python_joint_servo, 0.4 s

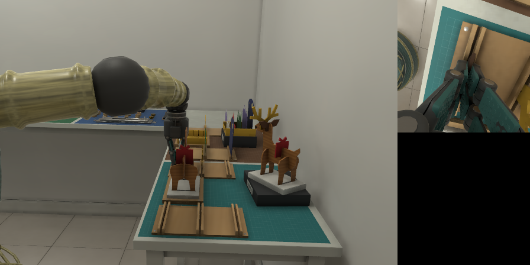R joints 99 -19 80 77 101 80 -4, 548 459 31, 0 0 -100, 99 14 0, 3. Torso joints 534. Camera 803 -642 428, -16 95 -25, 99 17 3
arm.servo_j([1.720, -0.334, 1.400, 1.337, 1.758, 1.389, -0.073])
arm.gripper.move(0.003)
torso.move(0.534)

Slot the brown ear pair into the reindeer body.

arm.servo_j([1.748, -0.330, 1.426, 1.337, 1.780, 1.412, -0.060])
arm.gripper.move(0.000)
